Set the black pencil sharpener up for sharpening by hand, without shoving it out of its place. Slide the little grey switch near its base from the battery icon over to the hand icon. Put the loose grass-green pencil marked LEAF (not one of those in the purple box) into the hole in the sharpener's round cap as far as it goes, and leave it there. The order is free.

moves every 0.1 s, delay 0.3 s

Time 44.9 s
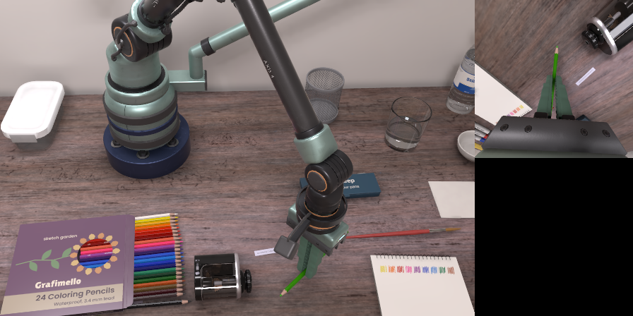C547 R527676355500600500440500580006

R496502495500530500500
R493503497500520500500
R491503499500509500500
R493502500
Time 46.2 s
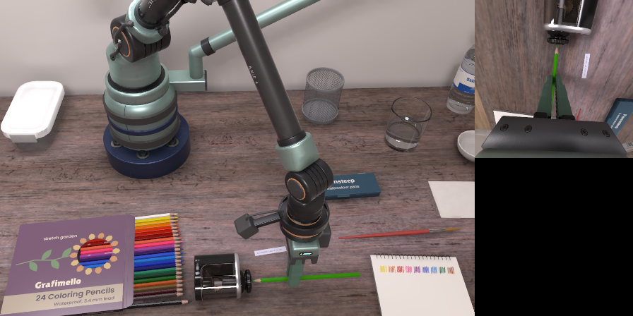C547 R520677353501600498494502600006

R488500499
R488500500
R490500499
R491500499
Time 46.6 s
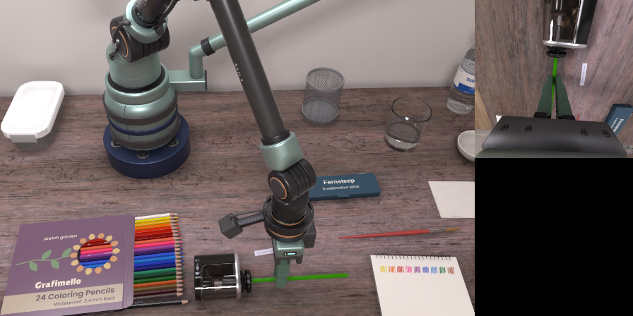C547 R515677353501600498494502600006

R493500500
R495500500
R497500500
hold
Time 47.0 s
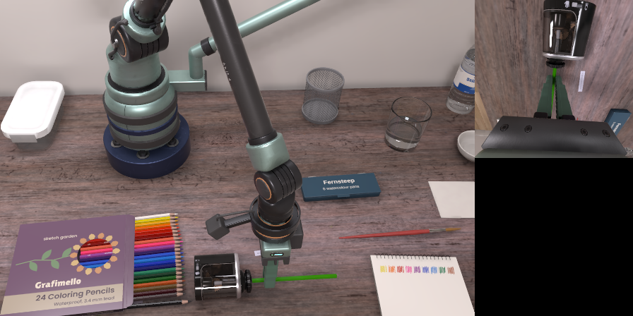C547 R511677353501600498494502600006

hold
R500500500500500500529
hold
hold
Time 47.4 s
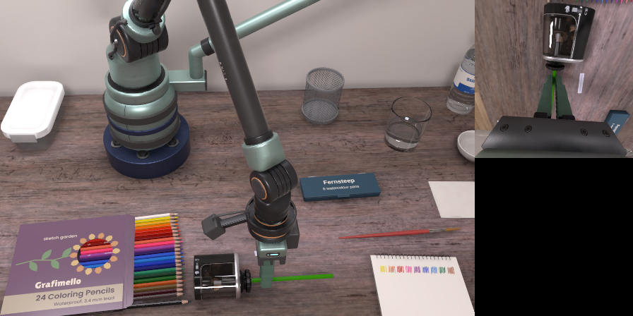C547 R510677353501600498494502600006

hold
R500499500
R500492500
R500483500
R501473500
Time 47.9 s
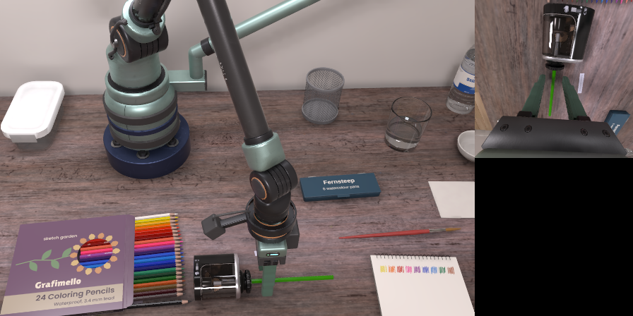C547 R510677353501600498494502600035

R503465501
R504462501
R505463500
R504470500
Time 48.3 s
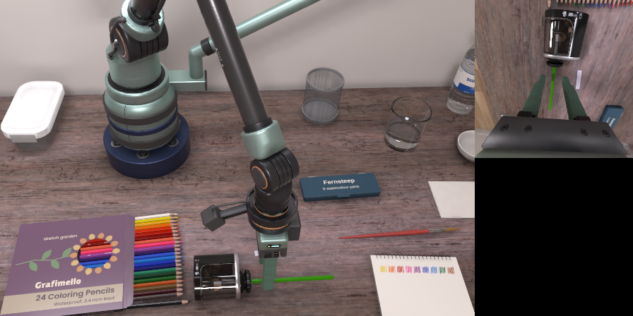C547 R510668353501600498494502600035

R503479500
R502490501
hold
R500500500
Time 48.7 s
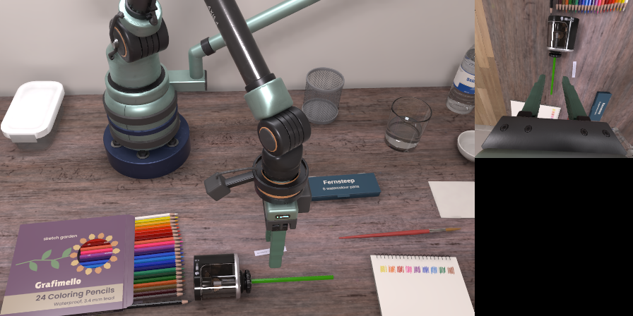C547 R512654353501600498494502600035

hold
hold
hold
hold
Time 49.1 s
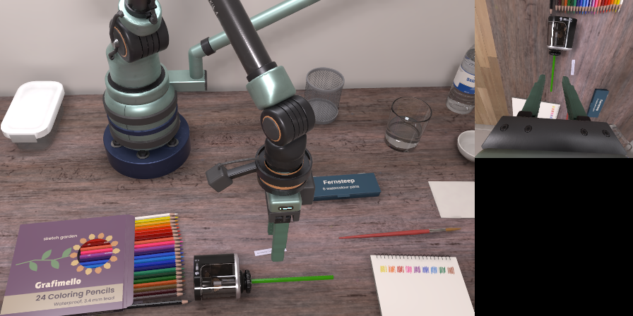C547 R513652353501600498494502600035

hold
hold
hold
hold
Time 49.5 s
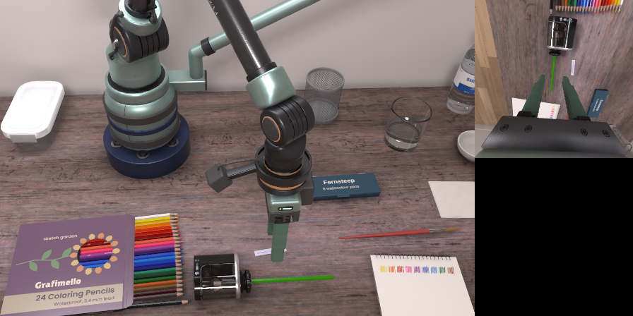C547 R512652353501600498494502600035

hold
hold
hold
hold
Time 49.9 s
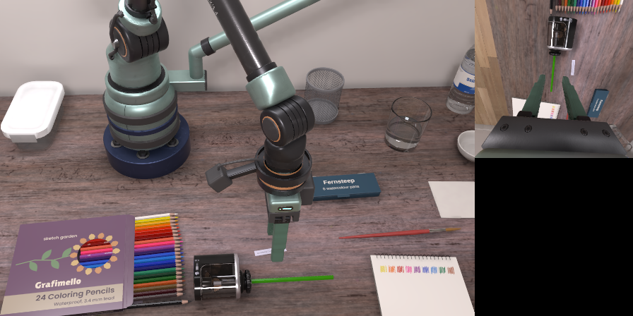C547 R512652353501600498494502600035

done
